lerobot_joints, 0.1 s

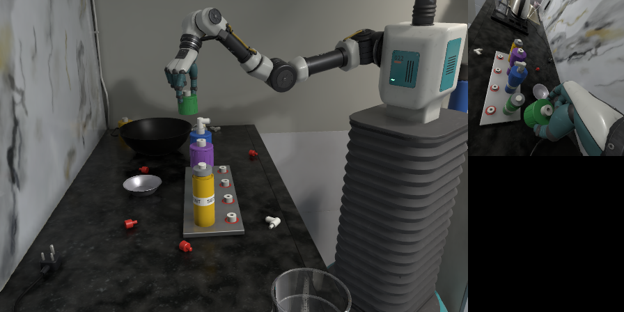R joints 73 22 61 32 -101 -26, 651 -372 238, -2 3 -100, 92 40 -1, 34, tips 16 13 124, 15 79 125, 7 45 63, -10 43 56, -22 42 51. Torso joints 323. Base. Camera 1278 583 503, -60 -71 -37, -76 65 0
{"j1.pos": 72.9, "j2.pos": 21.7, "j3.pos": 60.8, "j4.pos": 32.5, "j5.pos": -100.9, "j6.pos": -26.3, "grip.pos": 36, "thumb_x.pos": 16.1, "thumb_y.pos": 12.6, "thumb_z.pos": 124.2, "index_x.pos": 14.9, "index_y.pos": 79.0, "index_z.pos": 125.2, "middle_x.pos": 6.5, "middle_y.pos": 44.7, "middle_z.pos": 62.9, "ring_x.pos": -10.4, "ring_y.pos": 43.0, "ring_z.pos": 55.7, "little_x.pos": -22.2, "little_y.pos": 42.0, "little_z.pos": 50.9, "t1.pos": 322.7, "forward.pos": 0.0, "left.pos": 0.0, "turn_left.pos": 0.0}

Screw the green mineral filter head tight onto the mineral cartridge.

{"j1.pos": 73.2, "j2.pos": 19.2, "j3.pos": 62.5, "j4.pos": 33.1, "j5.pos": -102.9, "j6.pos": -28.6, "grip.pos": 20, "thumb_x.pos": 17.1, "thumb_y.pos": 27.6, "thumb_z.pos": 122.3, "index_x.pos": 16.2, "index_y.pos": 63.4, "index_z.pos": 123.2, "middle_x.pos": 6.5, "middle_y.pos": 44.8, "middle_z.pos": 62.8, "ring_x.pos": -10.6, "ring_y.pos": 43.3, "ring_z.pos": 55.6, "little_x.pos": -21.7, "little_y.pos": 42.0, "little_z.pos": 50.8, "t1.pos": 322.7, "forward.pos": -0.1, "left.pos": 0.0, "turn_left.pos": 0.0}
